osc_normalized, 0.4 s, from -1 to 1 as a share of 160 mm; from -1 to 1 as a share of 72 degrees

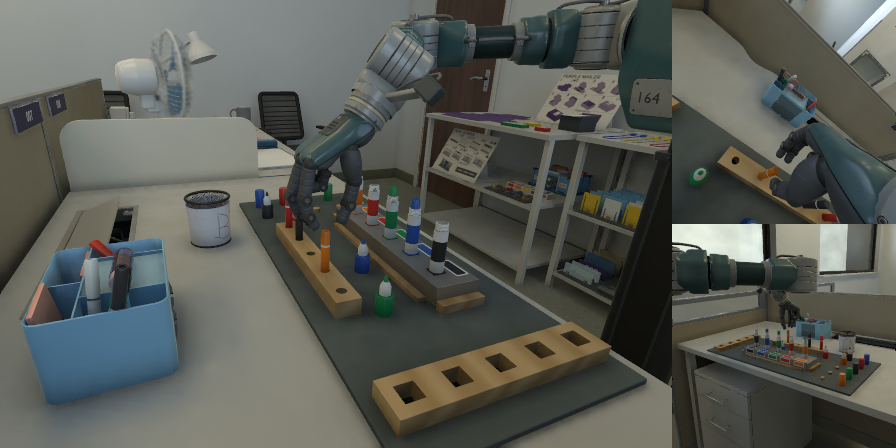R 646 -76 116, 0 0 -100, 100 0 0, 29, tips 15 25 124, 23 68 126, 6 69 125, -10 40 66, -21 39 59. Base. Camera 840 393 304, -38 -85 -36, -92 40 3

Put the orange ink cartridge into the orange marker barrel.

[-0.003, -0.002, -0.020, 0.000, 0.000, 0.000, 0.40, 0.000, 0.000, 0.000, 0.000, 0.000, 0.000, 0.000, 0.000, 0.000, 0.000, 0.000, 0.000, 0.000, 0.000, 0.000, 0.000, 0.000, 0.000]
